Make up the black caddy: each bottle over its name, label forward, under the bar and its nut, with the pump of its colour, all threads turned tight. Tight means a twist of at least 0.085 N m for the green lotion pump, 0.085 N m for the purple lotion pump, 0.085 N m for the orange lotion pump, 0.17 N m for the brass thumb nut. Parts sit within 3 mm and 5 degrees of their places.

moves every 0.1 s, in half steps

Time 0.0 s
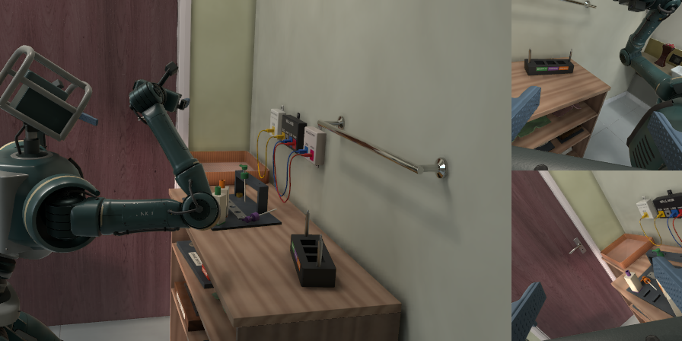C514 R443557671510508599594531488110e474612591 L374585706583516446446496416110e320648757

hold
R500496500 L500496500
R500486500e500486500 L500486500e500486500
R500472500e500472500 L500472500e501474498
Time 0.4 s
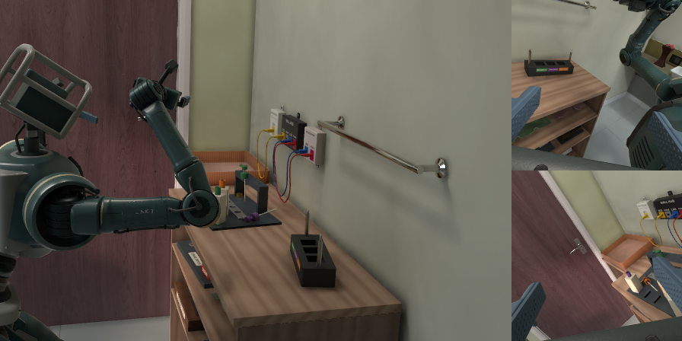C514 R443554671510508599594531488110e474611591 L374583707583516446446496416110e320647757

R500460500e500460500 L500460500e503462499
R500452500e499452502 L500452500e496450502
R500450500e499450502 L500448500e493446505
R500456500e499456502 L500456500e496454502
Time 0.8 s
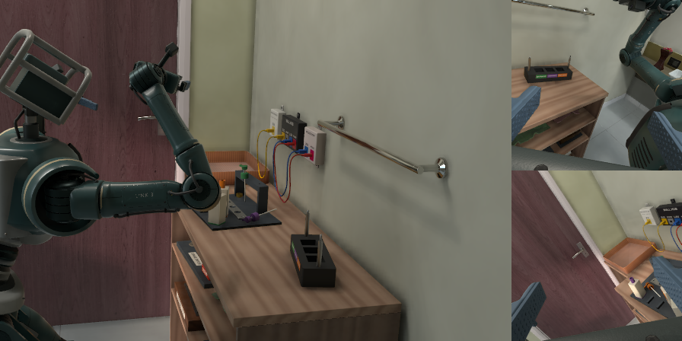C514 R443544671510508599594531488110e474601591 L374572706583516446446496416110e319636758

R500462500e500462500 L500464500e500464500
R500466500e500466500 L500466500e503468499
R500466500e500466500 L500464500e501466498
R500460500e500460500 L500460500e500460500
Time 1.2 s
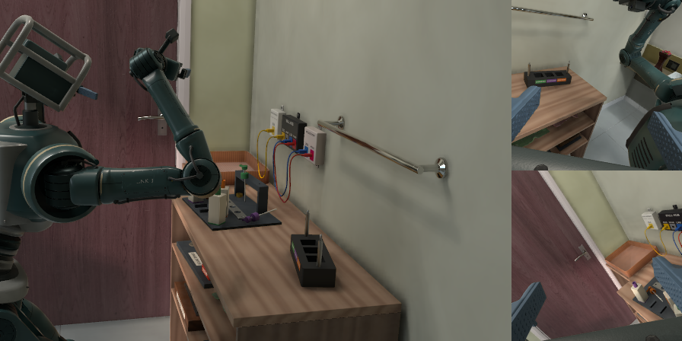C514 R443536671510508599594531488110e474593591 L374564707583516446446496416110e319628758

R500460500e500460500 L500460500e500460500
R500462500e500462500 L500462500e500462500
R500464500e500462500 L500464500e501464498
R500462500e501460498 L500462500e503462499
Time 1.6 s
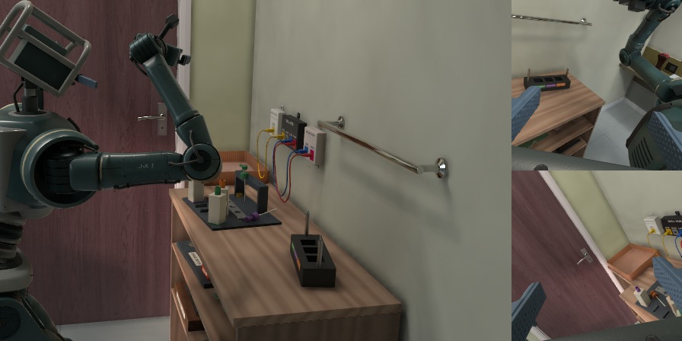C514 R443527671510508599594531488110e474584591 L374556707583516446446496416110e319619758

R500466500e501464498 L500466500e505468498
R500476500e500474496 L500476500e507478495
hold
hold
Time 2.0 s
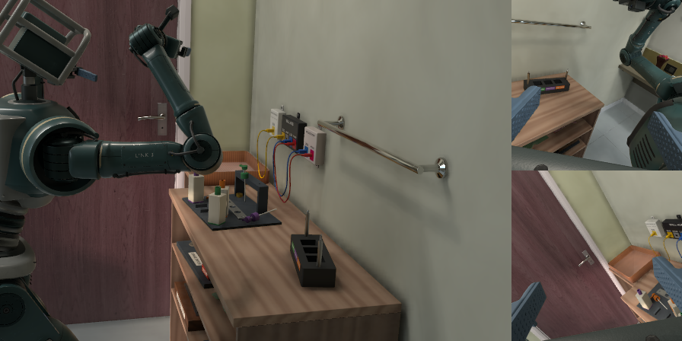C514 R443523671510508599594531488110e474579590 L374552706583516446446496416110e321615757

hold
hold
hold
B501500499
B507496493
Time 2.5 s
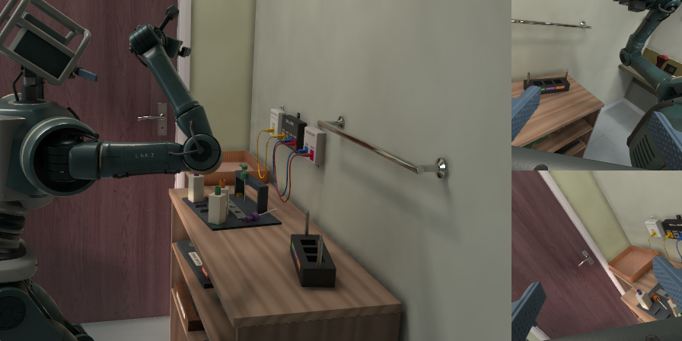C514 R443523671510508599594531488110e474579590 L374552707583516446446496416110e321615757

B518490483
B531483471
R510502498 B541478461
B547474454
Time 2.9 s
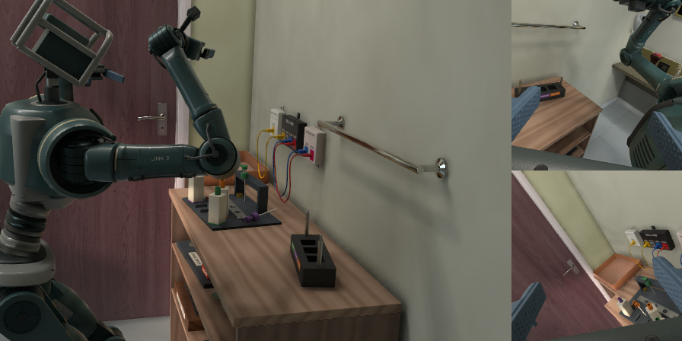C514 R463523663520508598593531479110e484579582 L398552705577516438438496422110e345615760

B551471451
B550471451
B546474455
B540478461
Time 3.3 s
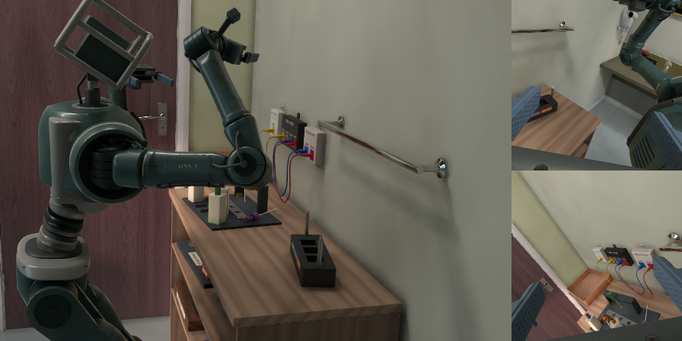C514 R492523648533508594589532466110e500579564 L433552699567516428427495431110e389615761

B530484471
B518490482
hold
hold
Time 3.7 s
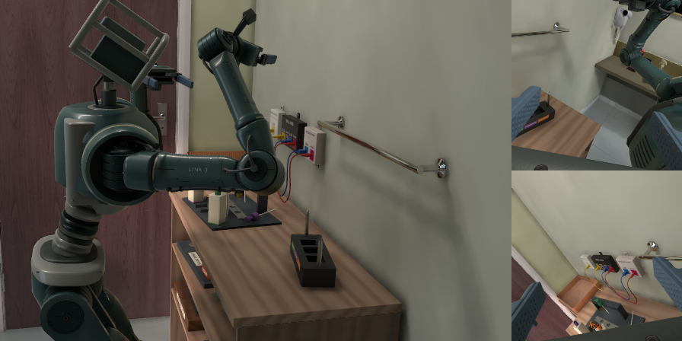C514 R500523642537508592587532462110e506579556 L444552696564516425424496435110e407615760

hold
hold
hold
hold
hold
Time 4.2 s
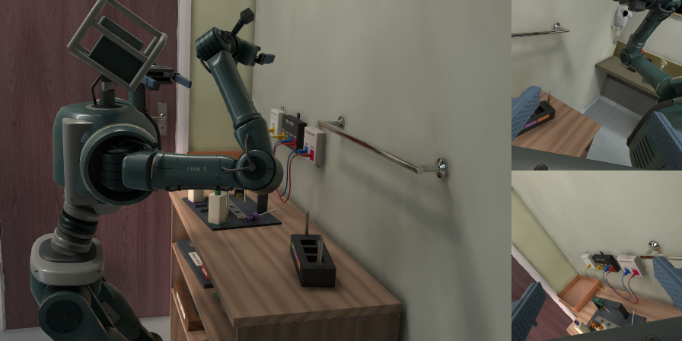C514 R499523642537508592587531462110e506579556 L443552696564516425424496435110e406615760

hold
hold
E512504
E539513
E572523
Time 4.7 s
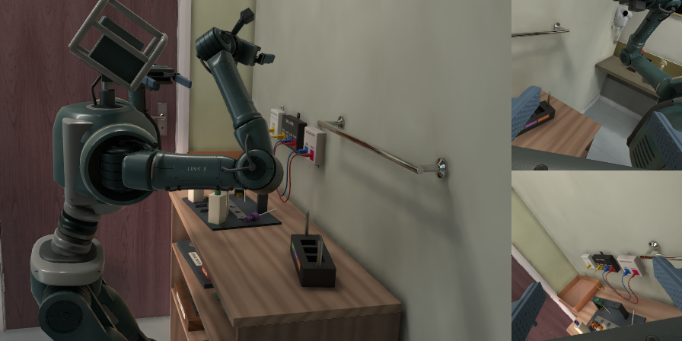C514 R499523642537508592587531462110e506579556 L443552696564516425424496435110e406615760

E595530
E599532
E582526
hold
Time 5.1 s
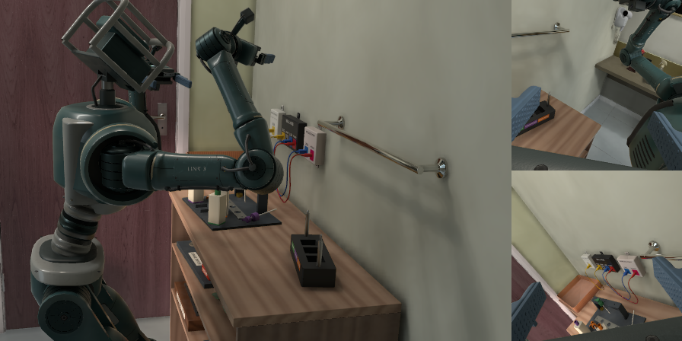C514 R499523642537508592587531462110e506579556 L443552696564516425424496435110e406615760

hold
hold
hold
hold
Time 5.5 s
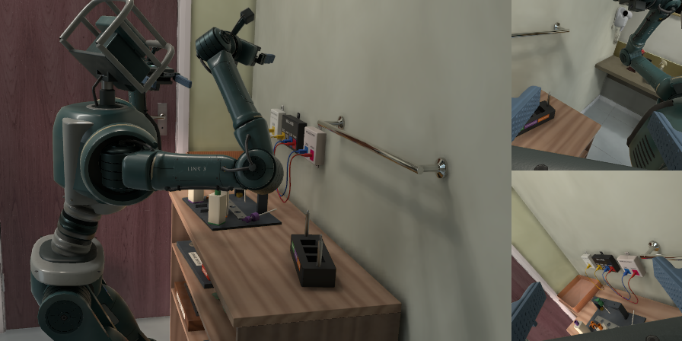C514 R499523642538508592587531462110e506579556 L443552696564516425424496435110e406615760

hold
hold
L509508511503494506460
L518518522505488513460
L524526533508482518460
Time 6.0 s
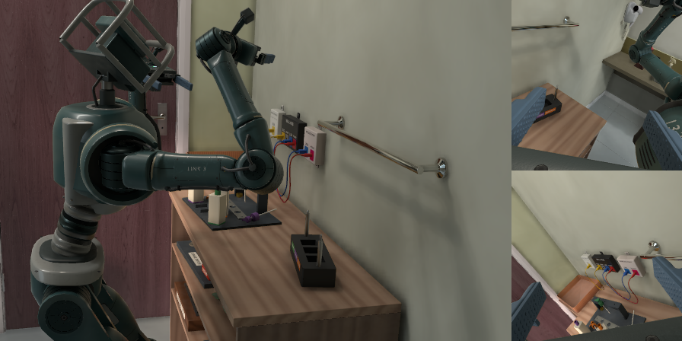C514 R499523642537508592587531462110e506579556 L446554699567522429429493430095e405614760

L528532540511478524460
L531538546512476525460
L531544546512476525460
L531552546512476525467
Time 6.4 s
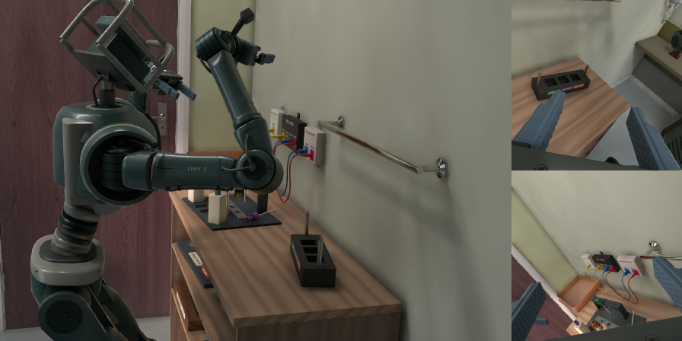C514 R499523642537508592587531462110e506579556 L452563709572541445444487418059e399612761

L531558546512474525500
L530562544512474525500
L528568546512476525500
L527574547512476525500
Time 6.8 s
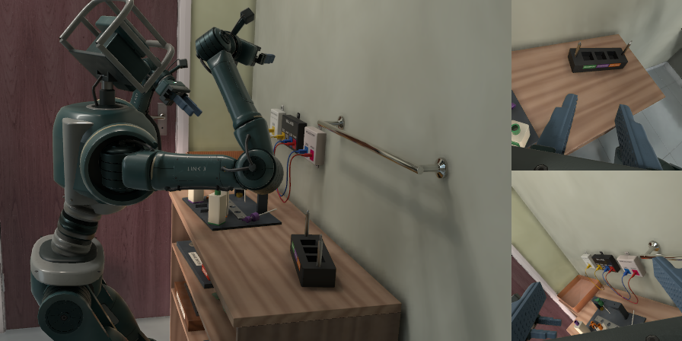C514 R499523642537508592587531462110e506579556 L459578719571559462463486408040e395613760

L527580544512476525500e470512494
L527588544512476525500e460508493
L525590546512476525500
L524594545511476524500
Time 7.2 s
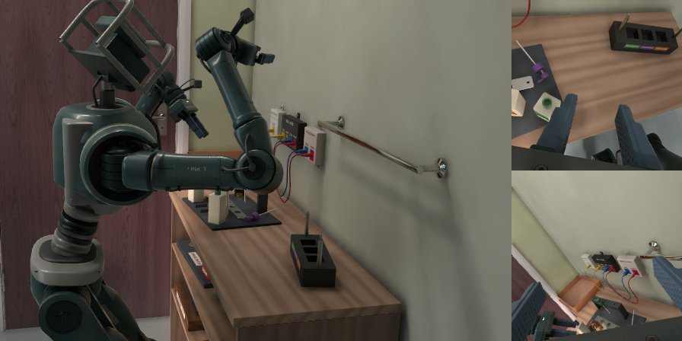C514 R499523642538508592587531462110e506579556 L465597729563575481484489402040e389616759

L524596542512476522500
L522598540512478522500
L521596539511480521500
L519590535509480520500
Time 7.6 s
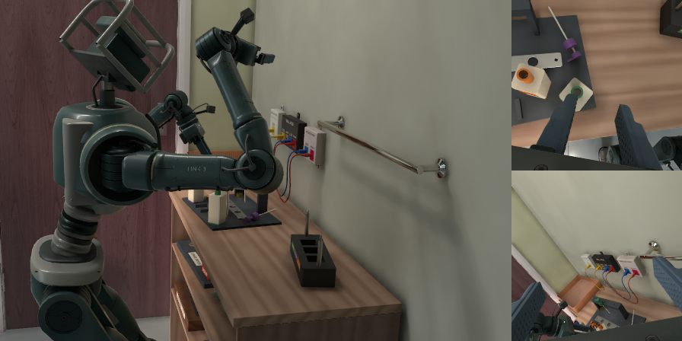C514 R499523642538508592587531462110e506579556 L470619738551586497501495400040e385618757

L515578531508482515500
L512558522506488511500
L509540517505492510500
L503520508
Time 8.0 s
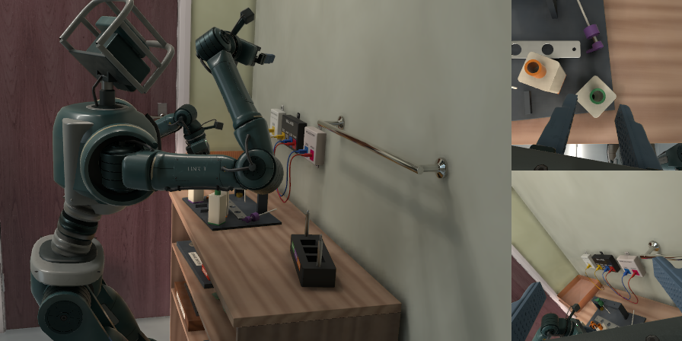C514 R499523642538508592587531462110e506579556 L472631743543590505510500401040e384617757

L501506501
hold
hold
L508520500500502500496
L516542498500504500500
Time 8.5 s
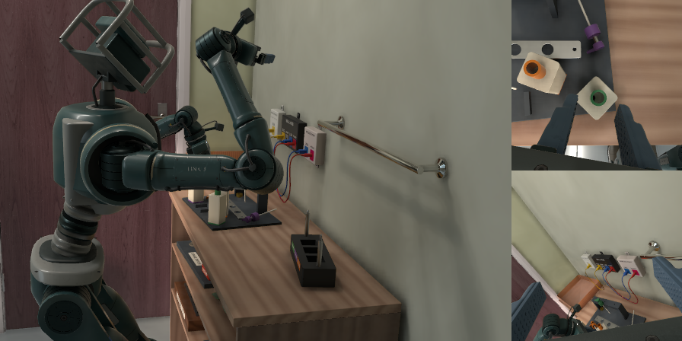C514 R499523642537508592587531462110e506579556 L473633743544590504510500400036e384617757

L517548497500504500500
L516544498500504500500
L511534500500504500500
L507526498
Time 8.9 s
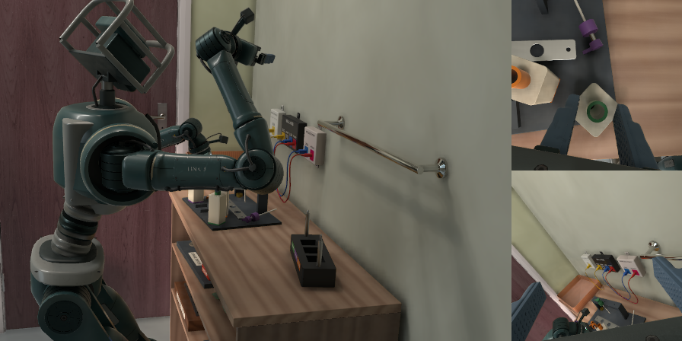C514 R499523642538508592587531462110e506579556 L476642743543590503507500400036e384620756

L504514498
hold
hold
L499498501500500500480
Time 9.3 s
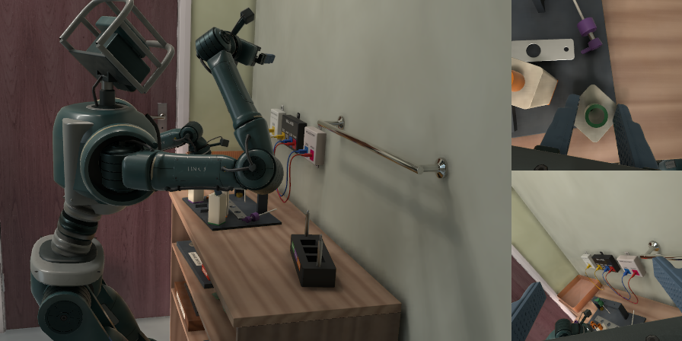C514 R499523642538508592587531462110e506579556 L477644742543590503506500400036e384621755

hold
hold
hold
hold
hold
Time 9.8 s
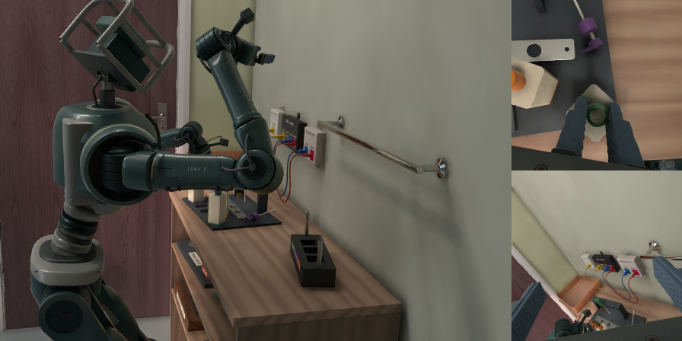C514 R499523642537508592587531462110e506579556 L477644742543590503506500400019e384621755

L500482500500500500496
L501466499
L505468494
L511478488500498500500
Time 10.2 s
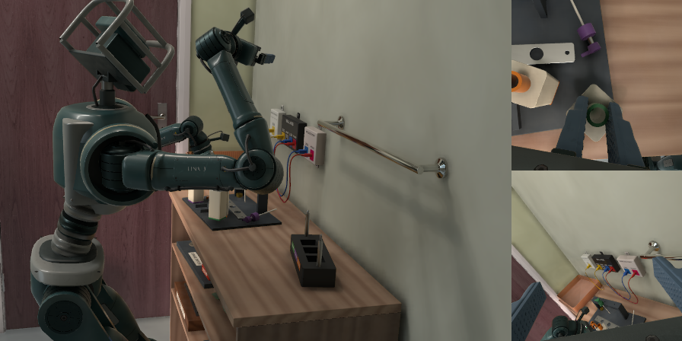C514 R499523642538508592587531462110e506579556 L477639742543590503506500400019e386618757

L523486478501494499500
L537492466500492497500
L552494450499488499500
L565492437499486499500e613544477
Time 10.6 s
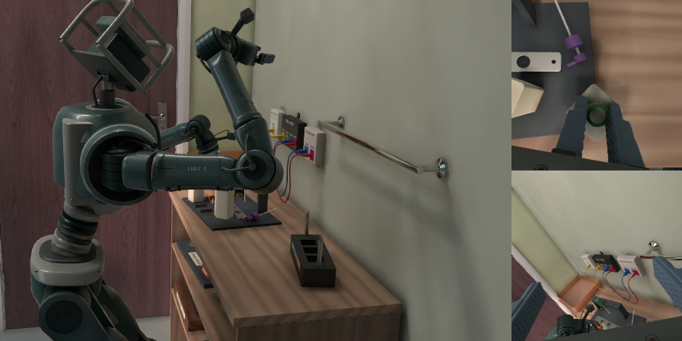C514 R499523642538508592587531462110e506579556 L485638735543590506513500401019e398620758

L573488429499486499500e625534469
L573486426499484499500e620504475
L570484426500484500500e611478481
L569484424500486500500e608464478
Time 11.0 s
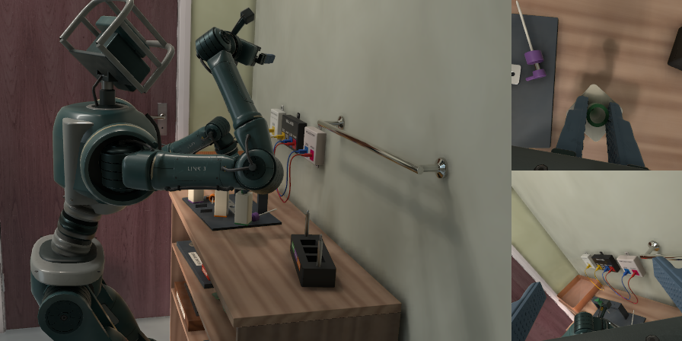C514 R499523642538508592587531462110e506578556 L501635719542590511525500403019e425622752

L569484424499486499500e602458473
L566484424499484499500e597454467
L566484424499484499500e594446459
L567484426499484499500e586440455
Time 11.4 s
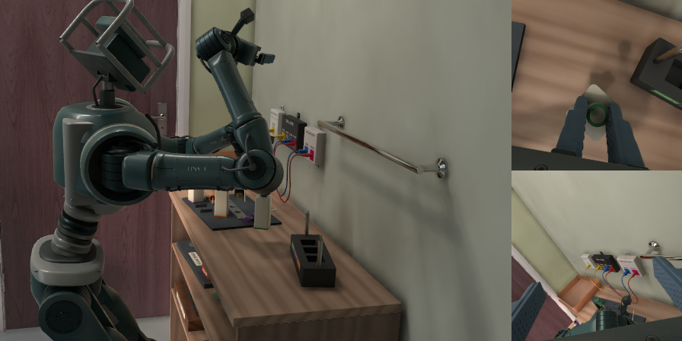C514 R499523642538508592587531462110e506578556 L516632702540590516536500407019e447612744

L567484426499484499500e582448442
L567486426500484500500e577452433
L567486426500486500500e570456426
L569486430499486499500
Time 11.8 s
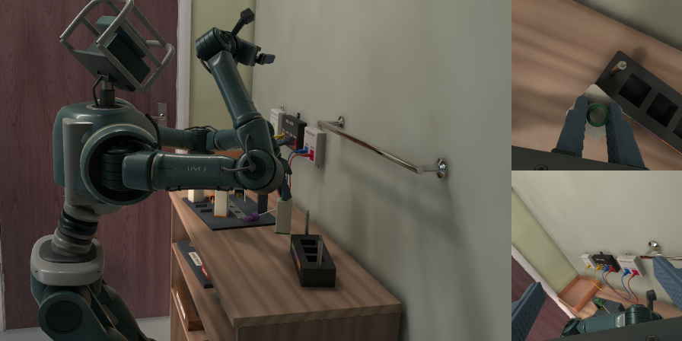C514 R499523642538508592587531462110e506579556 L531629686538590521548501412019e464601730

L571490446499486499500
L568494463499488499500
L556498479499492499500
L541500489499494499500
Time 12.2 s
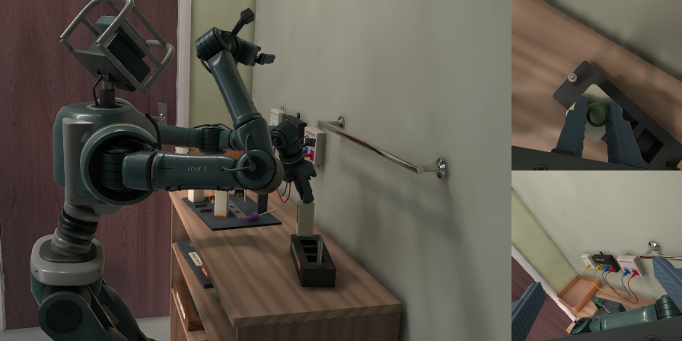C514 R499523642538508592587531462110e506578556 L545628677536590524556500417019e472596714

L523500497
hold
L500498500
hold
L499500499
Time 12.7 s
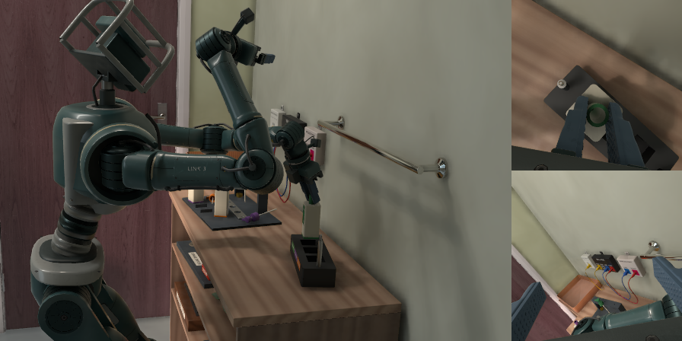C514 R499523642537508592587531462110e506579556 L548628677537590524557499418019e473596712

L497512500501500501500
L497524500
L499528499
L499526499
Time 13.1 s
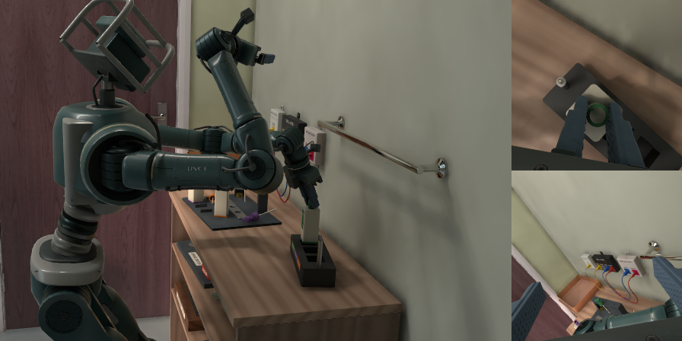C514 R499523642537508592587531462110e506579556 L548632677536590525557500418019e473598712

L499526499
L500524500
L500524500
L497522500
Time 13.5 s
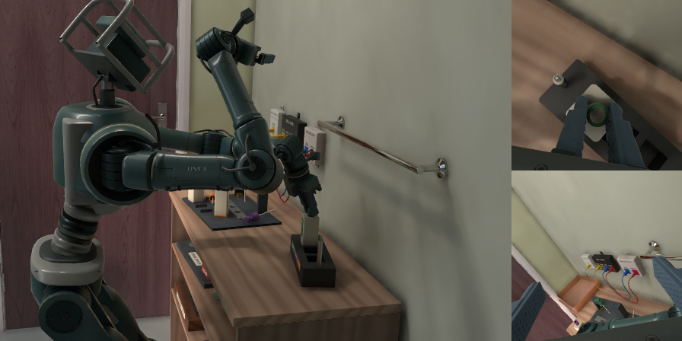C514 R499523642538508592587531462110e506579556 L548638676536590525557500418019e472601712

L499514499
hold
hold
L500500500499500501511
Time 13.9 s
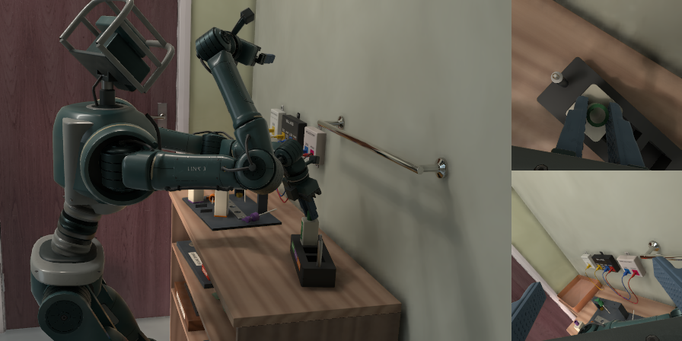C514 R499523642538508592587531462110e506579556 L548640676536590525557500418019e472602712

hold
hold
hold
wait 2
L500476500500500500509
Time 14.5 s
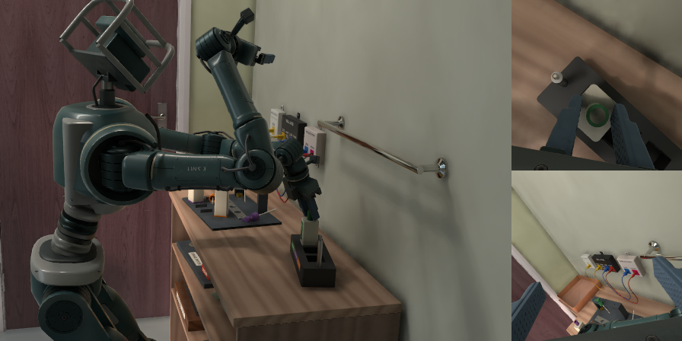C514 R499523642537508592587531462110e506579556 L548640676535590525557500418030e472601712

L499450501500502500500
L499438501500508500500
L499442504501514501500
L495458509501514501500
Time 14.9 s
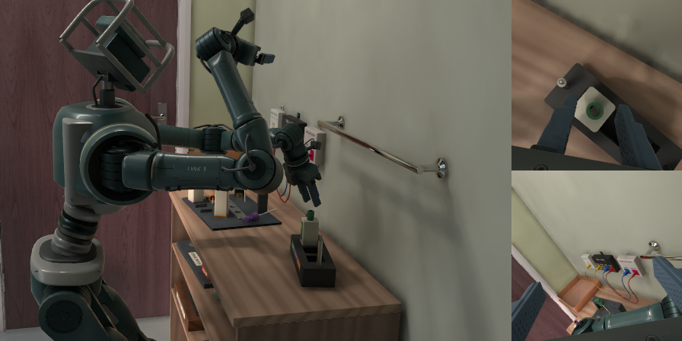C514 R499523642537508592587531462110e506579556 L547628677537590523552500415039e473596713

L488478516501514501500
L474494533501518501500
L459502552499524501500
L448506567500528503500
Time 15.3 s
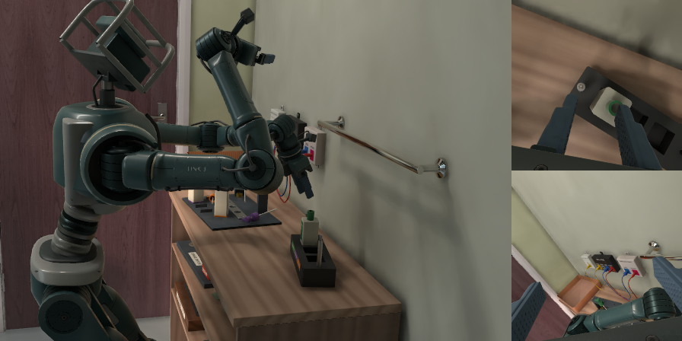C514 R499523642537508592587531462110e506579556 L542625684539590518539501408039e468596724

L441506577500532503500
L439506580500534503500
L436506580500534503500
L437506578502536504500
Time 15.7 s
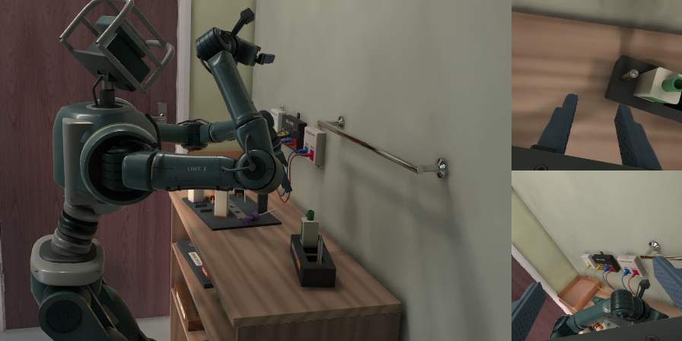C514 R499523642537508592587531462110e506579556 L528626701541591508515502401039e452599744

L437506578502534504500
L437506578499534504500
L437506578499534504500
L439506580500534503500
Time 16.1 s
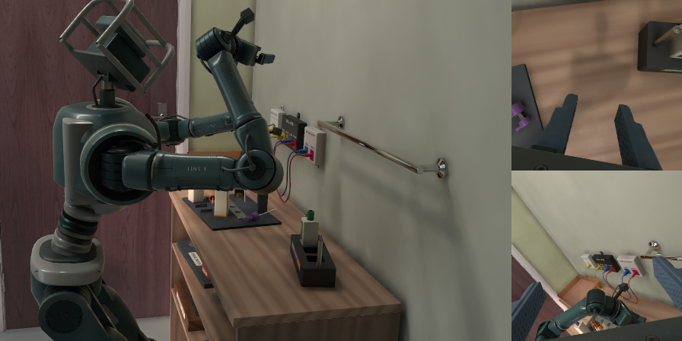C514 R499523642537508592587531462110e506579556 L514628718539592497488502401039e432598758

L439508580502534504500
L437506578502536504500
L436506580500536503500
L436506580500534503500
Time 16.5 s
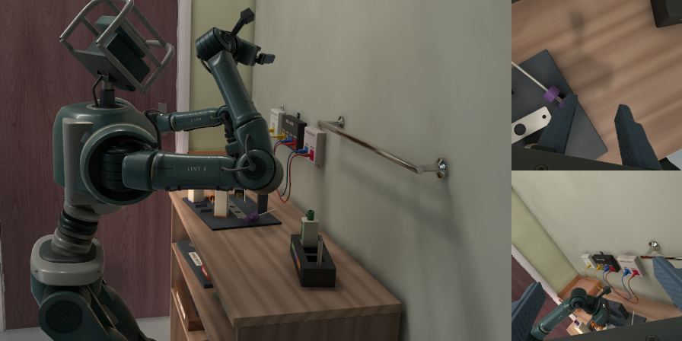C514 R499523642537508592587531462110e506579556 L500629735535593488463502407039e411595764

L437506581500534503500
L437506581500536503500
L437506578502536504500
L443506570503532503500
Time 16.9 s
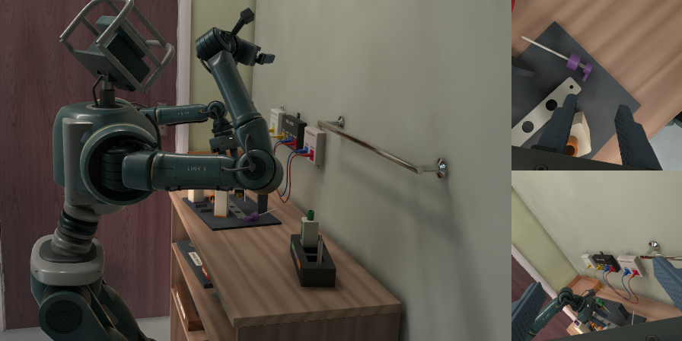C514 R499523642537508592587531462110e506579556 L486630753529593479440501420039e396591766

L451506561501526501500
L462504549500520503500
L473502535500516503500
L486502517
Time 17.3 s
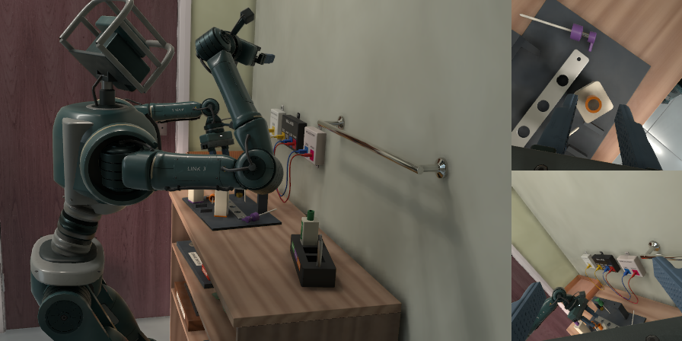C514 R499523642537508592587531462110e506579556 L477631764524594475427500431039e391588765

L495500506
hold
hold
L504522496500502500496
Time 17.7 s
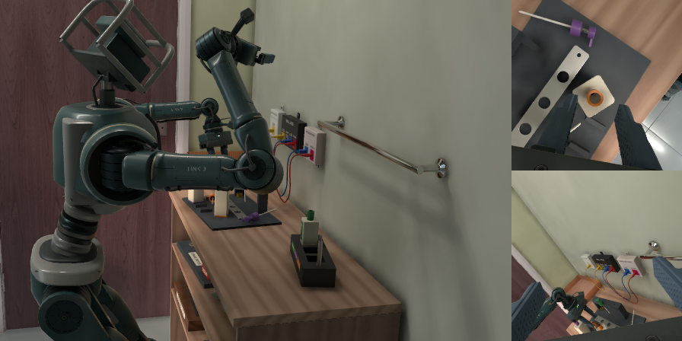C514 R499523642538508592587531462110e506579556 L477631765524594475427500432039e390588765

L507544493
L507550493500502500500
L507544493
L505536494500502500500
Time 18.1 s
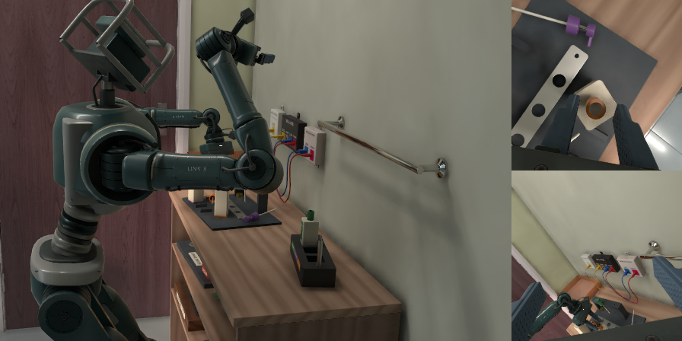C514 R499523642538508592587531462110e506579556 L478641763523594475426500433035e391590765

L503524497
L501514499
hold
hold
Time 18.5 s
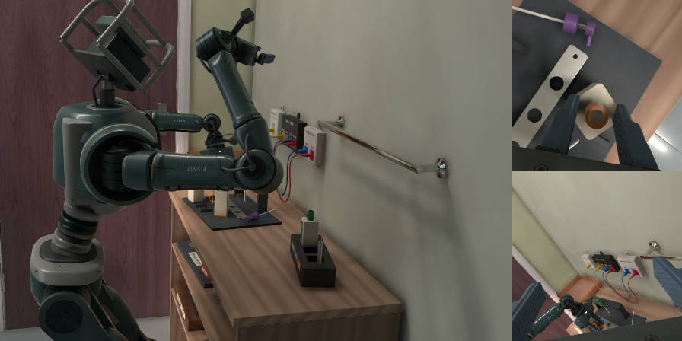C514 R499523642538508592587531462110e506579556 L479644763523594474425500433035e392591765

L500500500500500500480
hold
hold
hold
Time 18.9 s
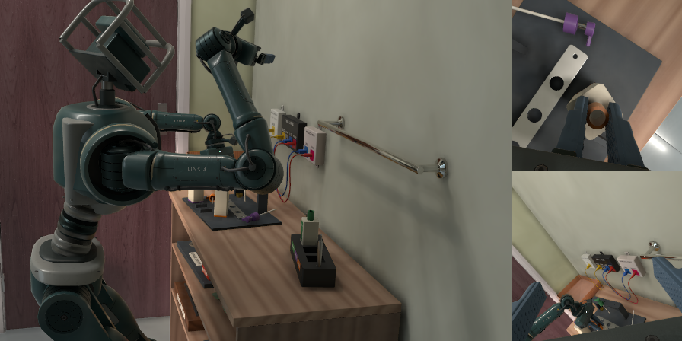C514 R499523642537508592587531462110e506579556 L479644763523594474425500433019e392591765

hold
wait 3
L500480500
L501464499
L505464494
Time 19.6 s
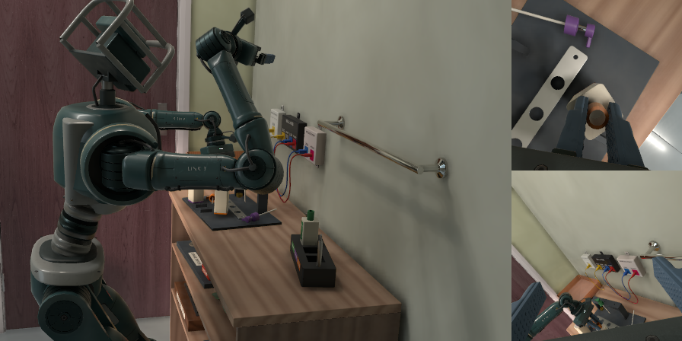C514 R499523642538508592587531462110e506579556 L479641763523594474425500433019e392590765

L507476484
L513488468501498499500
L521494451
L530494427499498499500
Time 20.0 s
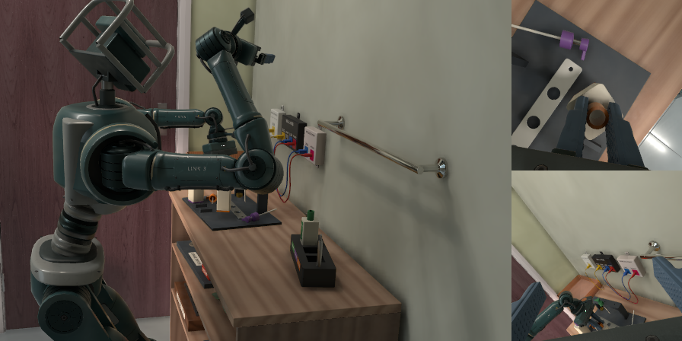C514 R499523642538508592587531462110e506579556 L482638756523594475426501433019e394591765

L538494410
L542492403500498500500
L545490402500496500500e561518497
L547490404
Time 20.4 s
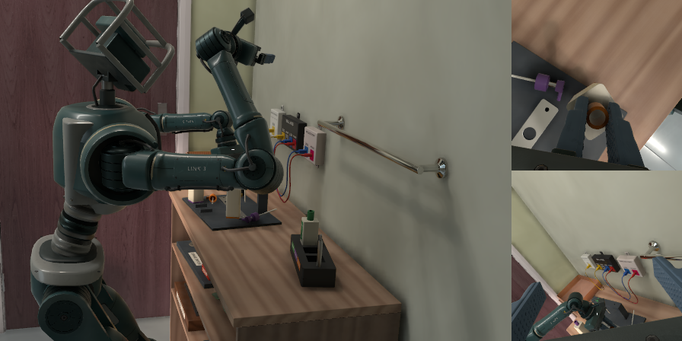C514 R499523642538508592587531462110e506579556 L491637735524594476427501431019e405596765

L547488407499498499500
L550488404499498499500
L551488408499496499500
L550488407
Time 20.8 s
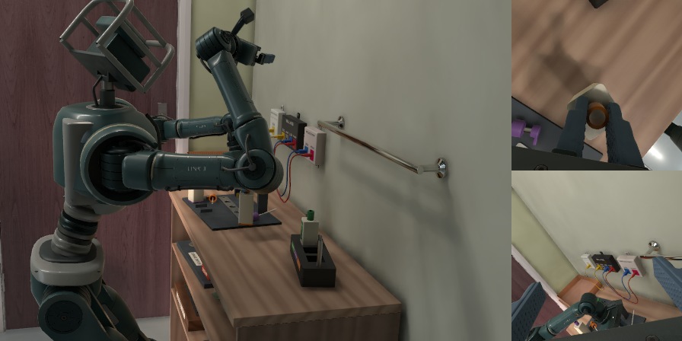C514 R499523642538508592587531462110e506579556 L502635715525594476429501430019e423600761

L550486409500498500500
L550486407500496500500
L551488405
L551488408499498499500
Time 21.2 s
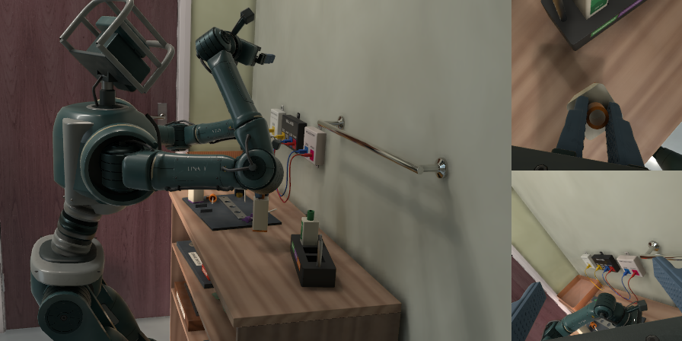C514 R499523642538508592587531462110e506578556 L513632694525594477430500428019e443602751

L550488407499498499500
L548486408500496500500
L550486409500496500500
L555488409
